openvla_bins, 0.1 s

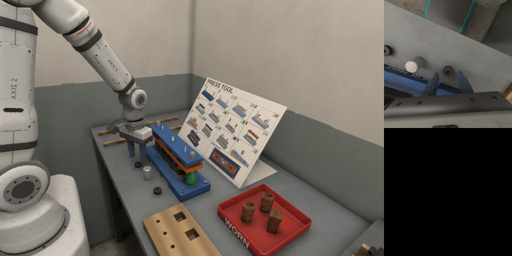R -196 103 784, -5 90 44, -86 -26 45, 42. Base. Camera 490, 4 -90 -44

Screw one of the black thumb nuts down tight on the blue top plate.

127 128 128 127 129 128 97 128 128 128
